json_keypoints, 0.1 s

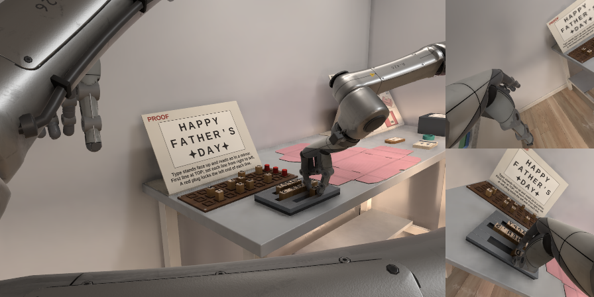R 604 -227 37, 4 -1 -100, 99 -12 4, 6, tips 16 35 134, 17 67 135, 7 49 68, -11 47 60. L 585 336 280, 0 0 -100, -100 0 0, 104, tips 9 10 133, 25 -112 135, 6 -113 135, -11 -113 131. Base. Camera 142 495 364, 72 -65 -25, -68 -73 -5
{"right": {"points": [599.2, -225.6, 156.6, 590.6, -225.8, 36.2, 616.6, -229.0, 37.2], "thumb": [16.1, 35.4, 134.1], "index": [17.3, 66.9, 135.3], "middle": [6.9, 48.9, 67.5], "ring": [-11.5, 46.9, 60.1]}, "left": {"points": [584.9, 335.7, 400.0, 522.7, 335.5, 280.2, 646.4, 335.6, 279.9], "thumb": [8.8, 9.9, 133.1], "index": [24.9, -112.5, 134.8], "middle": [6.5, -112.6, 135.3], "ring": [-11.4, -113.3, 131.3]}, "base": [0.0, 0.0, 0.000]}

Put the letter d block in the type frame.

{"right": {"points": [598.8, -225.7, 160.8, 585.8, -225.4, 40.2, 620.6, -229.7, 41.6], "thumb": [15.2, 29.0, 134.1], "index": [16.3, 72.9, 135.3], "middle": [6.9, 47.9, 72.5], "ring": [-10.5, 43.9, 67.1]}, "left": {"points": [584.7, 335.6, 400.2, 522.5, 335.4, 280.4, 646.2, 335.5, 280.0]}}
